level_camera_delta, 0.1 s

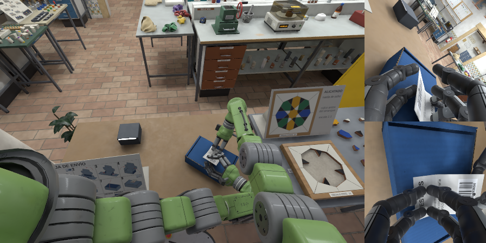R 185 752 400, -26 89 -38, -51 -46 -73, 0, tips 18 -6 145, 18 10 147, -18 9 147, -18 -6 146. L 134 715 324, -63 22 74, 36 -77 53, 19, tips 18 18 146, 18 -17 146, -18 -17 146, -18 17 146. Base. Camera 845, 0 79 62, 100 0 0

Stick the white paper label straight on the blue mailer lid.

R500503498500500500508t500492504i500500500m500500500r500494502 L494498491500500500503t500501500i500498500m500494500r500502500 B500500500
